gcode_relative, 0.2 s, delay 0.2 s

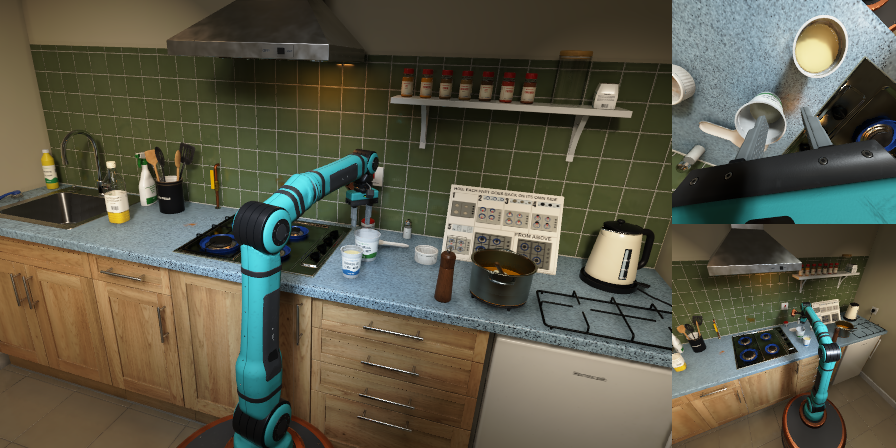R 629 62 172, 0 0 -100, -90 43 0, 47. Base. Camera -606 -738 720, 75 56 -36, 60 -80 3

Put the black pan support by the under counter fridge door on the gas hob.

M100 (base) 20.9 -57.8 0.0
